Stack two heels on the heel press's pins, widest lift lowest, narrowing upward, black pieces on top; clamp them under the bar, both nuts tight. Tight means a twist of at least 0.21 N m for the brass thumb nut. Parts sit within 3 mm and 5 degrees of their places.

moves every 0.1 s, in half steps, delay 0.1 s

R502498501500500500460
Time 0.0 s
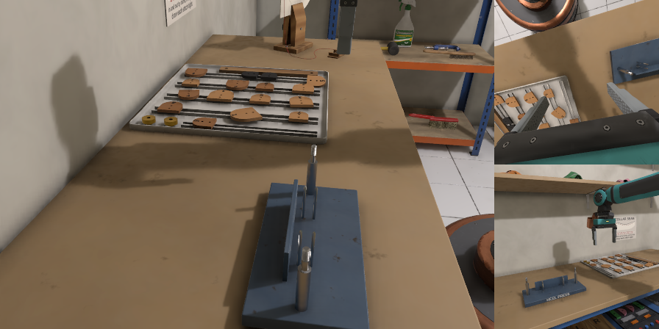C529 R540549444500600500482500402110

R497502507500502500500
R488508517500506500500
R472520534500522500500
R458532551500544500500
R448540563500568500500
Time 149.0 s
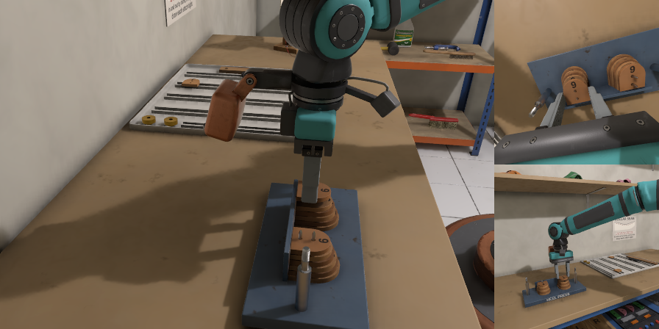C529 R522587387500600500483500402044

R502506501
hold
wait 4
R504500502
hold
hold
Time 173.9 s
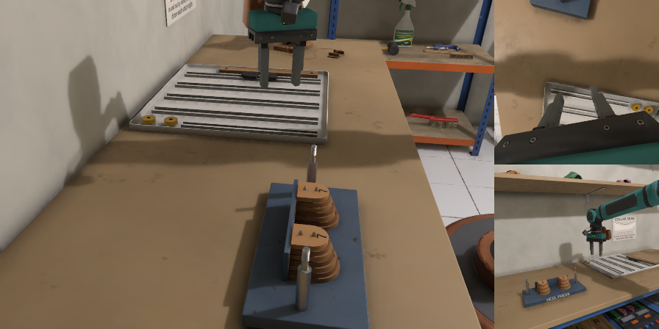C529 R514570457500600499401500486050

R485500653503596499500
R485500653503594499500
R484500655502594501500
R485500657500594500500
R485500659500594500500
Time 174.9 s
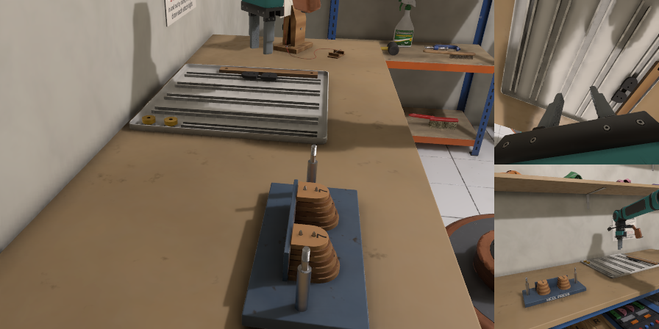C529 R507572522500600499463501593050

R483548667502576501500
R487564649502566501500
R490580622500556500500
R493582585501540498500
R496574549
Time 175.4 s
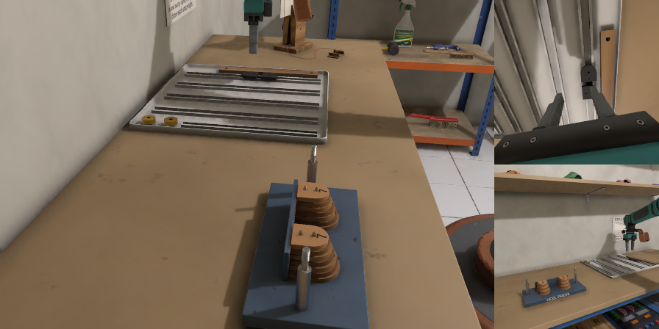C529 R503584553500600499511501599050

R497550521
R500526504502502501500
R502508501
hold
hold
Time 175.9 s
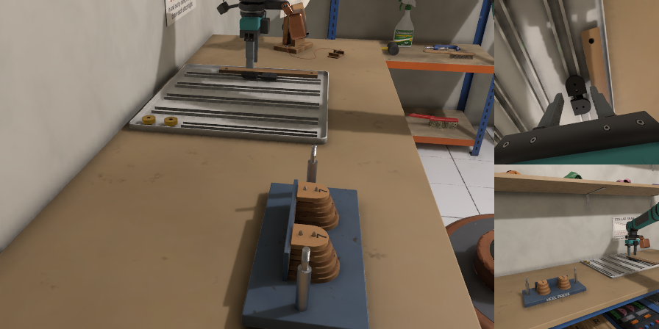C529 R503592557500600500518500598050

R501498498
hold
hold
R500498496
R501498494
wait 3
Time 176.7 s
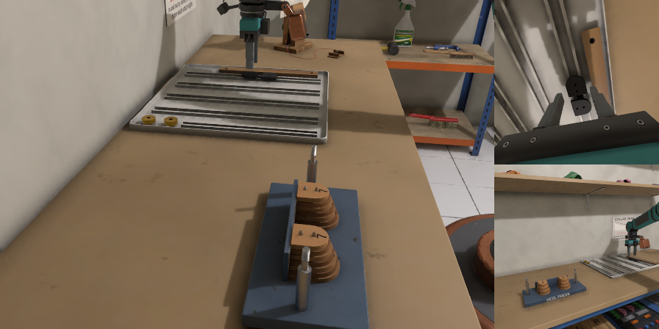C529 R503593557500600500518500598050

R501502498500500500497
R501510498
R501516498
R501520498500498500500
R502524496
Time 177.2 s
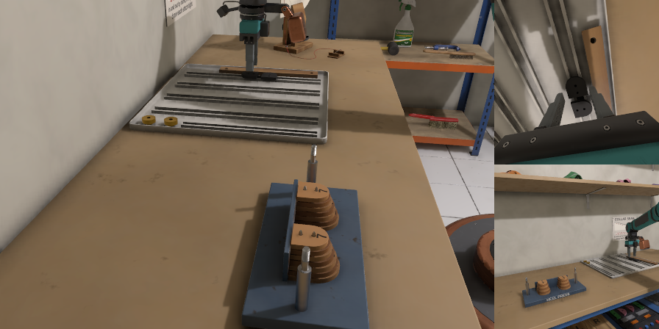C529 R503595557500600500518500598047

R502526496
R501524498
R501516498
hold
hold
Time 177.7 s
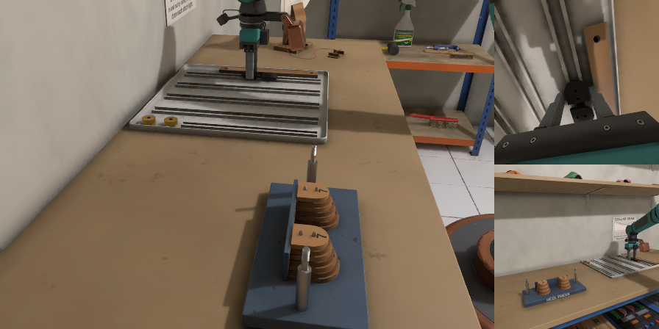C529 R502600557500600500517500599047

hold
hold
R501498498502500501489
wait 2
R501496498500500500492
R501488498
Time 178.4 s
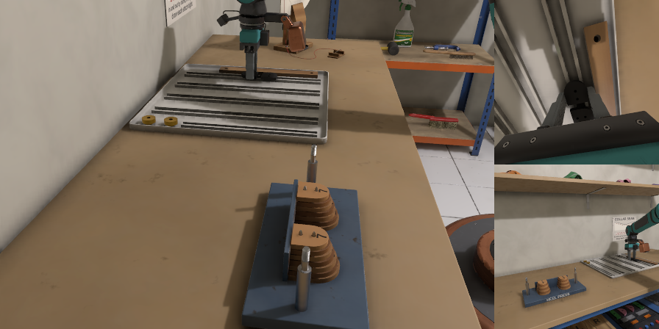C529 R502600557500600500517500599040

R501472498
R502444490500496500504
R503414477500486500500
R505392448500474500500
R509386410500460500500
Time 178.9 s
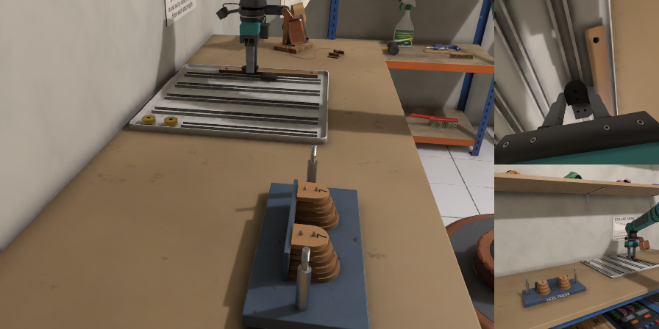C529 R503591555500600500513500599040

R510398373500448500500
R512416348500438500500
R512440333500432500500
R514458325498426499500
R515470321497422501500
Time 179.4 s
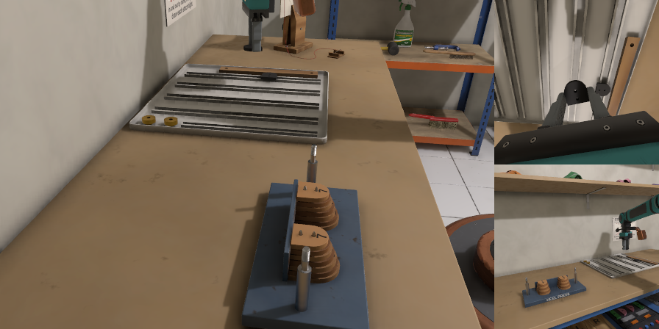C529 R505574528500600501474499597040

R515478321497416501500
R515488321497414501500
R515492321500410500500
R514496320500408500500
R514498320500406500500
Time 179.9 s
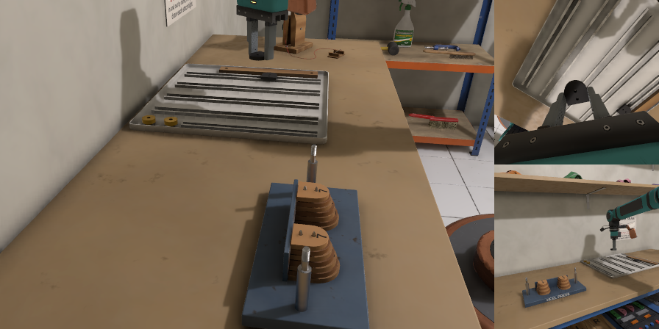C529 R507570492500600501424500565040

R515498323497404501500
R514498325497404501500
R514498325498404499500
R514498325498404499500
R515498323498404499500
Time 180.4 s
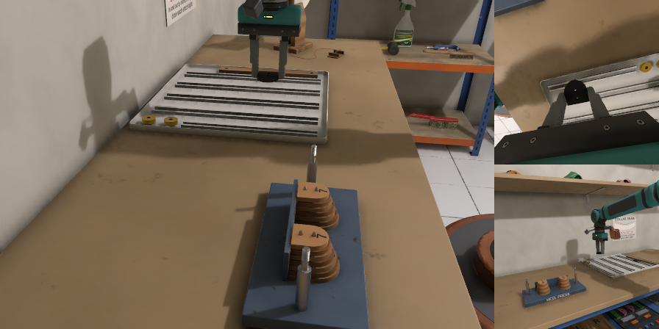C529 R510570457500600501400500503040

R515498323497406501500
R515498323497408501500
R513498322497410501500
R513498322498412499500
R514498320498416499500
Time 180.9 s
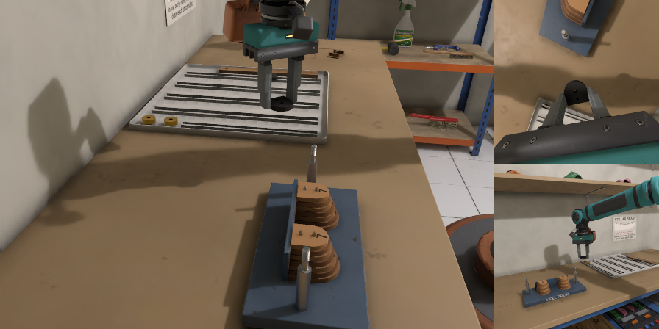C529 R513570421500600501419501441040

R514500320498420499500
R515498321497426501500
R515500321497432501500
R515502323498438499500
R513518337498448499500
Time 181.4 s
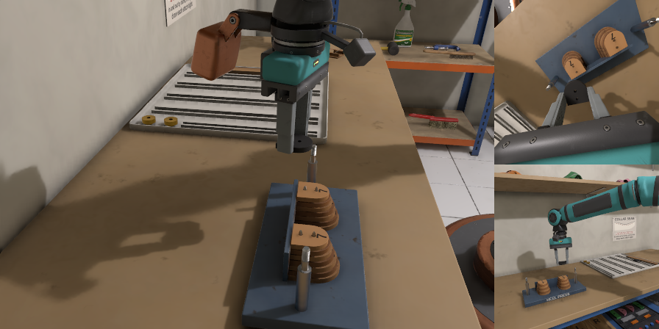C529 R516570384500600501461501408040

R509546364498460499500
R507564405496474498500
R504566447
R502550477
hold
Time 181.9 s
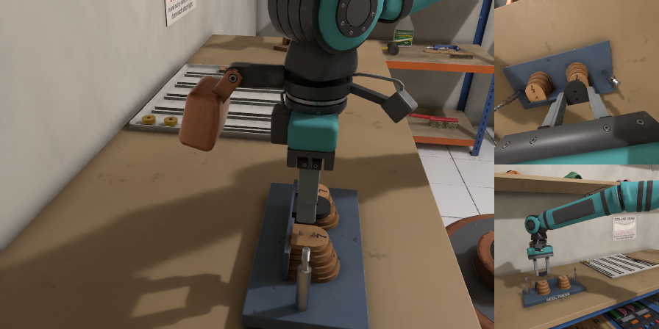C529 R517580362501600500484501401040

R503510499499500502500
hold
hold
hold
hold
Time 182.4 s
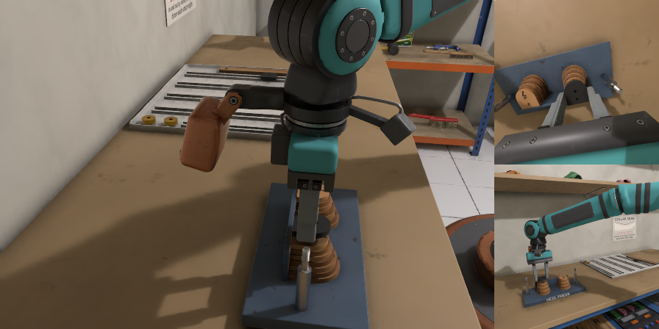C529 R517583361500600500484500401040

hold
R503496503
R502496505
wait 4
R502498501
R502500501
R502504501
R502506501
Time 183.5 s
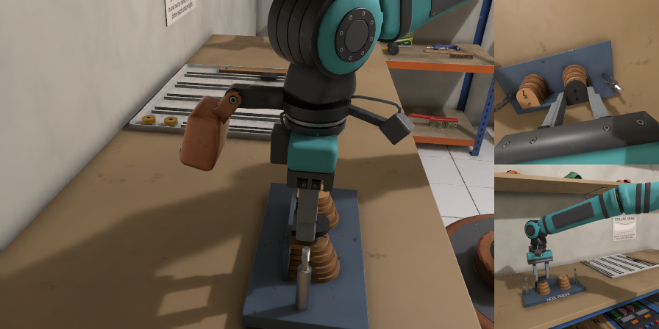C529 R517583361500600500484500401040

R502508501
R502506501
R504506502
R504506502
hold
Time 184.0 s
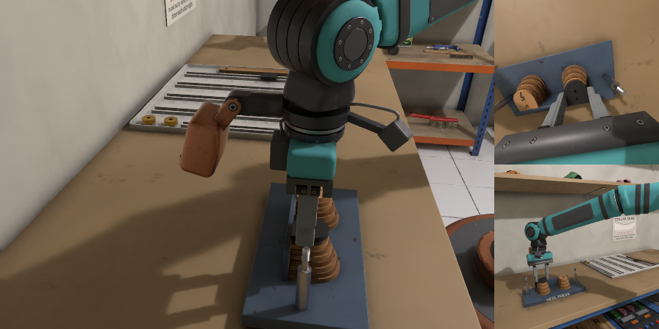C529 R517585361500600500484500401040

R501502503
hold
hold
hold
R504496502500498500512
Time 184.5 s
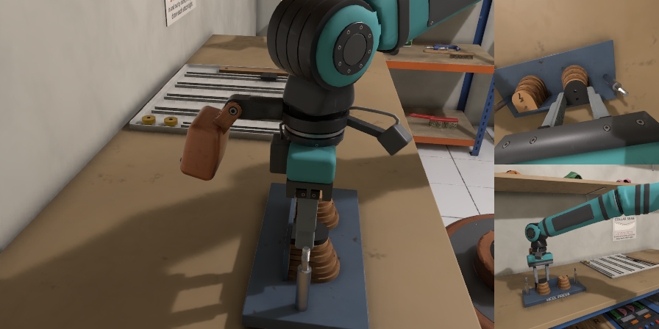C529 R517586361500600500484500401040

hold
hold
R502498501
R502496501
R502482501
R502462505
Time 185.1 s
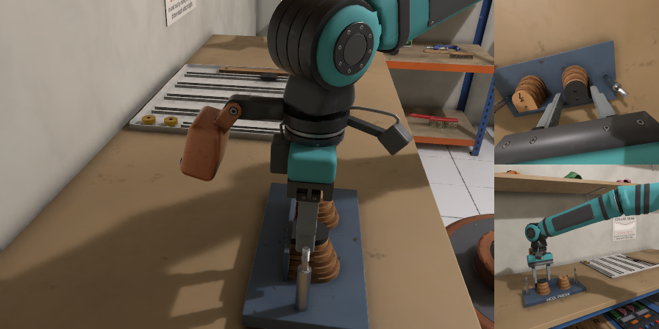C529 R517586361500600500485500401052

R502432521500496500500
R501408546500490500500
R501416592500482500500
R501440636500476500500
R500470668500470500500
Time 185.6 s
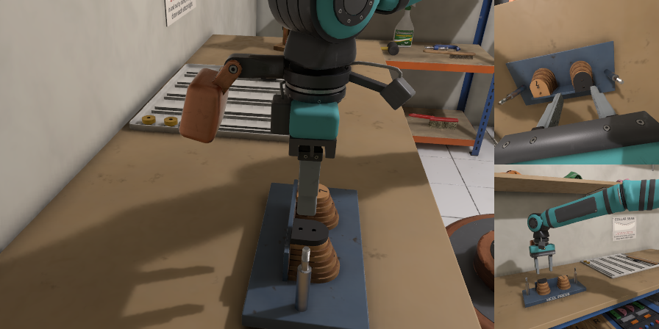C529 R517573370500600500491500400052

R501488682500466500500
R499496685500462500500
R501498686502460501500
R501498686502456501500
R501496686502454501500
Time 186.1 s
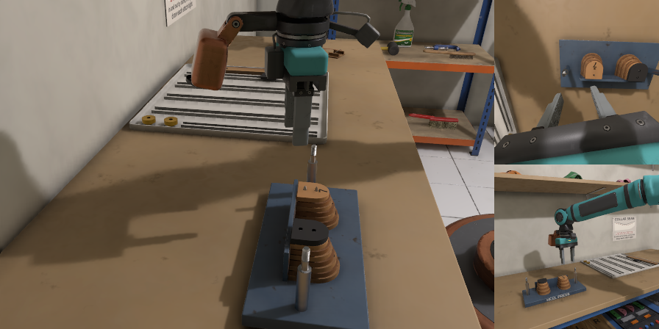C529 R517570406500600499516499401052

R500498688502452501500
R499498687502452501500
R500498688502452501500
R500498688500450500500
R500498688500450500500
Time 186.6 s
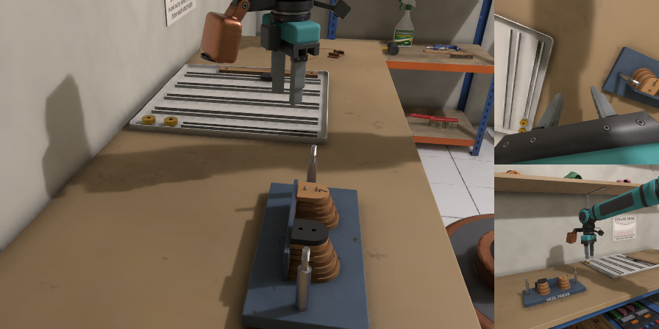C529 R516570444500600500548500412052

R500498688502450501500
R500500688502450501500
R501498686502450501500
R501500686502450501500
R499500685503452499500
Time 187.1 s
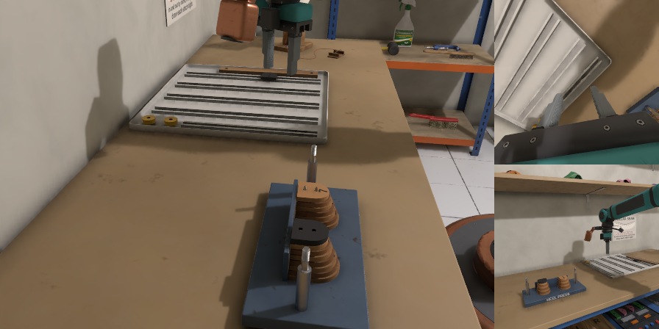C529 R516570481500600499575499434052

R499504687503454499500
R499508687503456499500
R499516687502458501500
R499522685502460501500
R499538681502464501500
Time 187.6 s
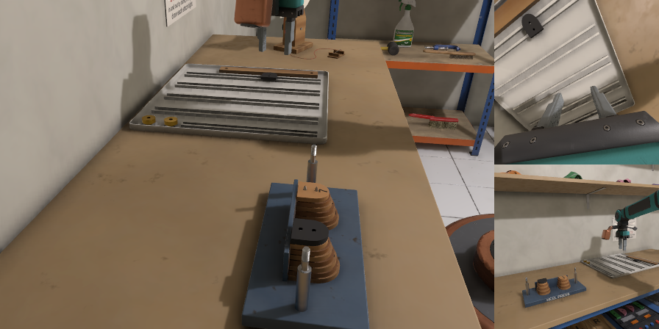C529 R515572519500600499592500461052

R500552675503466499500
R501572651503472499500
R501586623503476499500
R500584581
R499570543
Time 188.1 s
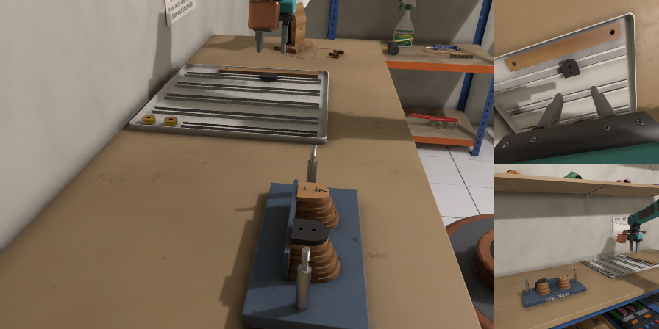C529 R515585550500600499598500482052

R499544517
R501522503502498501500
hold
R501500498
hold
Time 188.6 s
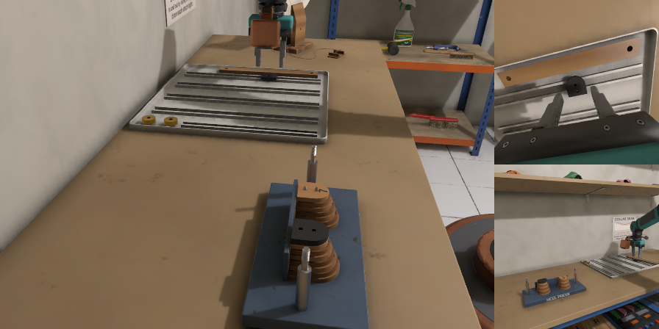C529 R515593554500600500599500484052

hold
hold
hold
R500496496
R501496494
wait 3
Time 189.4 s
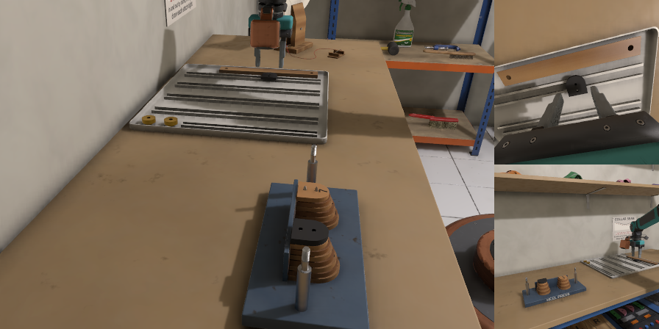C529 R515592553500600500599500484052

R501512498
R502526501500502500500
R502536501
R503536499
R501528498
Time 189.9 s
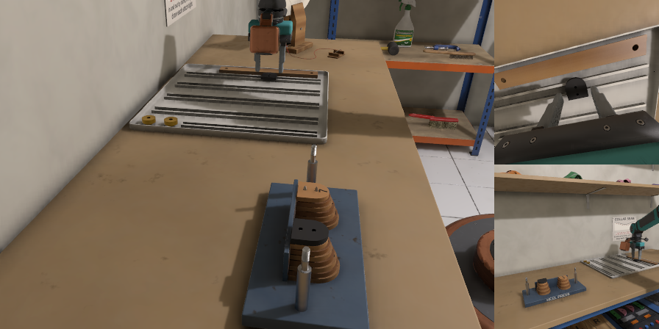C529 R515597554500600500599500483052

R502518496
R501508498
hold
hold
hold
R501496498500500500484
